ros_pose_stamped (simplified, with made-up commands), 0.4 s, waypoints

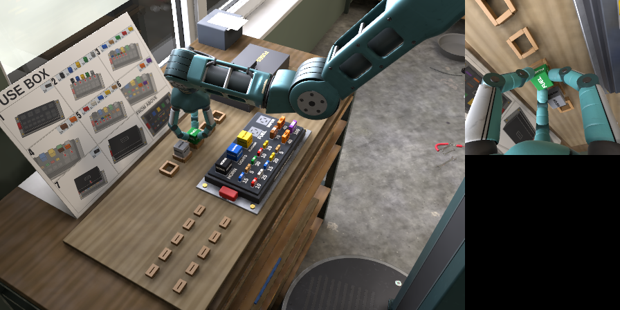R 556 -57 55, 0 0 -100, -35 94 0, 27, tips 0 -22 153, 16 9 151, -20 12 152. Base. Camera 192 638 756, 25 -66 -71, -94 -35 -1
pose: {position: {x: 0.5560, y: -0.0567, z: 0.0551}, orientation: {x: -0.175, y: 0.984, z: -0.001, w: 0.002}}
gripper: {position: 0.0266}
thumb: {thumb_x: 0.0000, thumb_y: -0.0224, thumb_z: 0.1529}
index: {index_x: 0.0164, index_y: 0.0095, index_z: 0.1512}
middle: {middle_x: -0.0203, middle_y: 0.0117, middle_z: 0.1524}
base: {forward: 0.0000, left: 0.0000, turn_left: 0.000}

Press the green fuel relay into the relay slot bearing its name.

pose: {position: {x: 0.5561, y: -0.0567, z: 0.0659}, orientation: {x: -0.175, y: 0.984, z: -0.001, w: 0.002}}
gripper: {position: 0.0102}
thumb: {thumb_x: 0.0000, thumb_y: -0.0028, thumb_z: 0.1436}
index: {index_x: -0.0005, index_y: -0.0001, index_z: 0.1414}
middle: {middle_x: 0.0031, middle_y: -0.0015, middle_z: 0.1392}
base: {forward: -0.0002, left: 0.0000, turn_left: 0.000}
